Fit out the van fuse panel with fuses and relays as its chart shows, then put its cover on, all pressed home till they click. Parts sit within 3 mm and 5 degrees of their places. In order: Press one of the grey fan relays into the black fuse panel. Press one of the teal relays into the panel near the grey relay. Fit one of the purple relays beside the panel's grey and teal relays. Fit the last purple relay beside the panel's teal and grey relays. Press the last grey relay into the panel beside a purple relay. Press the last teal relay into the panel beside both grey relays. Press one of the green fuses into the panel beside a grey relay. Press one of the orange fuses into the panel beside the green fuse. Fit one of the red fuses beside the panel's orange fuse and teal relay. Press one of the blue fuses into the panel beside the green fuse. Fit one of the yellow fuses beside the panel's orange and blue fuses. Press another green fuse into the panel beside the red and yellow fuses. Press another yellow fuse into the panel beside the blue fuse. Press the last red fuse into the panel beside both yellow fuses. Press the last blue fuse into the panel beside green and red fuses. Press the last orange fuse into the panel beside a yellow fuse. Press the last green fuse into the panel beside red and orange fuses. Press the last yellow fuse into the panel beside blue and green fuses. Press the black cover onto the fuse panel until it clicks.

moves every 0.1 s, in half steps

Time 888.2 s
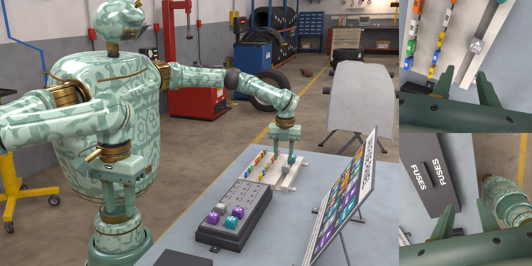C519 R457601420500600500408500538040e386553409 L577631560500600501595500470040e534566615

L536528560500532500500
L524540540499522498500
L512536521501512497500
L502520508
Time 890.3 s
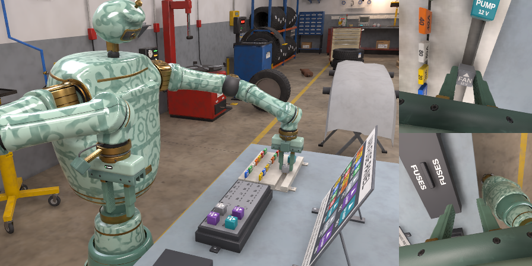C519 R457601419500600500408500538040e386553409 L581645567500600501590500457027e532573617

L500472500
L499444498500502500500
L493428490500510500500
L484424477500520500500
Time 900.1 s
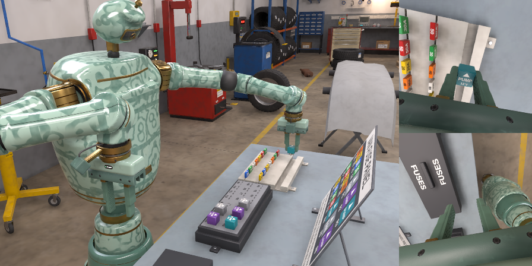C519 R457601419500600500408500538040e386553409 L591633588502600501588499453027e530569626

L462442450501528502500
L446460431499534503500
L439478421499538503500
L435490418501538502500e506496486
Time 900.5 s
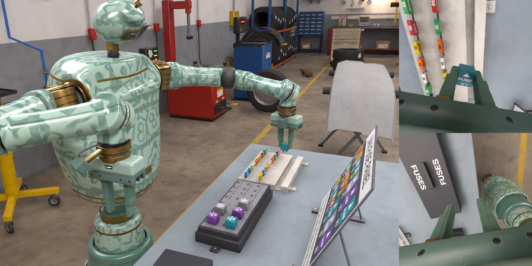C519 R457601419500600500408500538040e386553409 L580626574501600501574499432027e530566626

L436496416500538500500e511496477
L435498414498538501500
L434498416499538503500
L433496417501540502500
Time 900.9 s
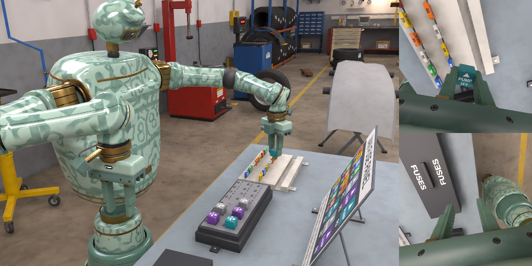C519 R457601419500600500408500538040e386553409 L567625556501600501553500415027e532566621

L434496416500540500500
L434498416498538501500
L435498418498538501500
L435496418500538500500
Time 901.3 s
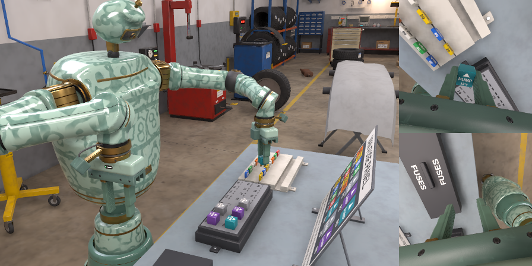C519 R457601419500600500408500538040e386553409 L553625539502600500527500404027e535567610

L437496417500538500500
L437496417500538500500
L435496418498538501500
L434496416498538501500
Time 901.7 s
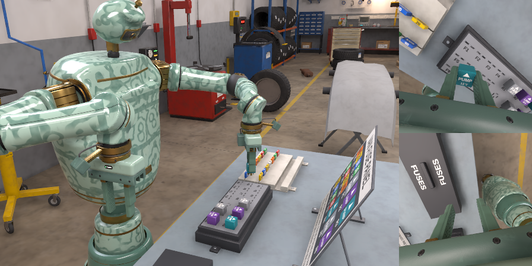C519 R457601419500600500408500538040e386553409 L540624521501600500499500400027e537568595

L435496418500536500500
L437498417500538500500
L437498417500538500500
L441510425498536501500
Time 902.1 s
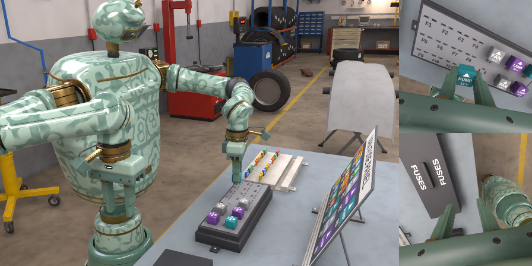C519 R457601419500600500408500538040e386553409 L527624504501600501472501404027e535569577

L448526434497534499500
L461542452498526501500
L479548475498514501500
L492542493498506501500
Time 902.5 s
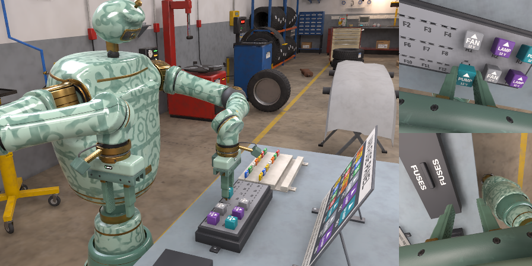C519 R457601419500600500408500538040e386553409 L520633495501600500458500409027e531575567

hold
L501504502499500498500
hold
hold
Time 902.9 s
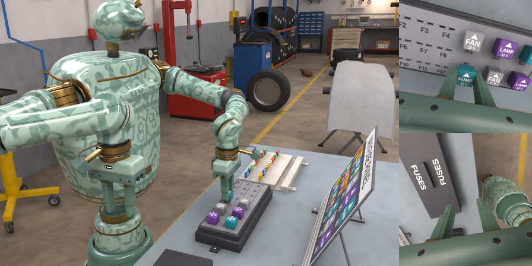C519 R457601419500600500408500538040e386553409 L521634495501600499457500410027e530577567

L501504502
L501510502502500499500
L501512502
L500512500
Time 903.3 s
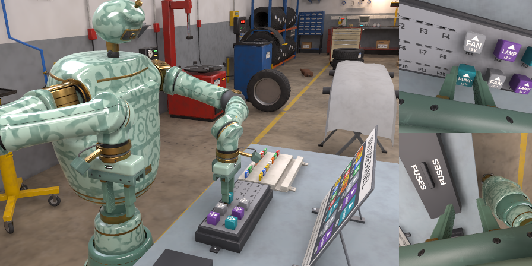C519 R457601419500600500408500538040e386553409 L521636495502600500457501410027e530578567

L500514500
L501518502
L501522502
L501526502
